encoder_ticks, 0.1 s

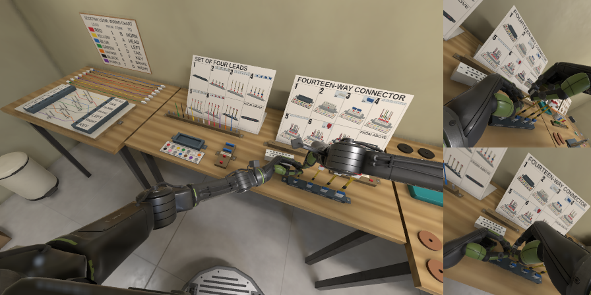R joints 87 59 -108 120 35 -68 98, 488 -247 929, 9 7 -99, 95 -32 6, 0, tips 17 39 125, 16 55 126, 7 45 63, -10 42 56, -22 41 51. L joints 44 -2 -80 50 26 20 107, 493 -239 884, -18 -98 -4, -98 18 -1, 0, tips 16 -41 124, 24 -56 126, 6 -50 123, -10 -43 56, -22 -41 51. Torso joints 461. Base. Head 6 49. Camera 101 6 1428, 65 7 -75, 10 -99 0
3039,2714,824,3408,2450,1277,3163,0,17,39,125,16,55,126,7,45,63,-10,42,56,-22,41,51,2547,2027,1136,2621,2345,2279,3264,0,16,-41,124,24,-56,126,6,-50,123,-10,-43,56,-22,-41,51,461,0,0,2048,2116,2602

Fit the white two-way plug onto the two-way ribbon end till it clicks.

3037,2713,823,3406,2449,1278,3164,0,19,70,110,22,25,110,7,45,63,-11,43,56,-21,41,51,2547,2027,1136,2621,2344,2281,3263,0,15,-48,121,23,-48,123,6,-50,123,-10,-43,56,-21,-42,52,461,0,0,2048,2116,2602
